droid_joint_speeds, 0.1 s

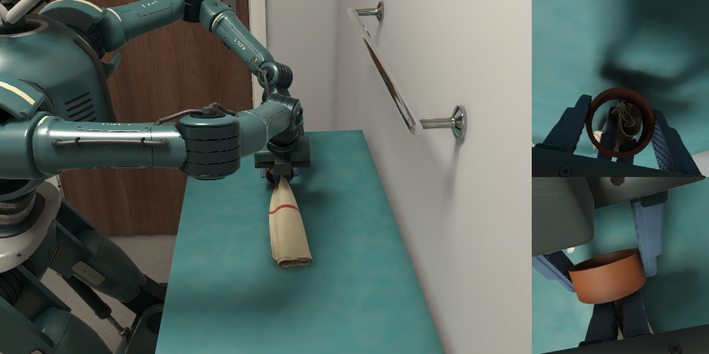R joints 90 5 -105 78 -79 55 -21, 466 108 35, -1 36 -93, 100 0 -1, 7. L joints 99 49 -120 101 -58 42 123, 461 134 44, 2 -56 -83, 100 1 2, 59. Torso joints 337. Base. Camera 451 -951 679, -2 86 -51, 100 0 -3

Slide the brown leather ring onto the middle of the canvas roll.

[-0.08, -0.05, -0.04, -0.06, -0.04, -0.05, -0.01, 0.95, -0.09, -0.02, 0.01, -0.08, 0.02, -0.02, -0.09, 0.50, 0.000, 0.000, 0.000, 0.00]
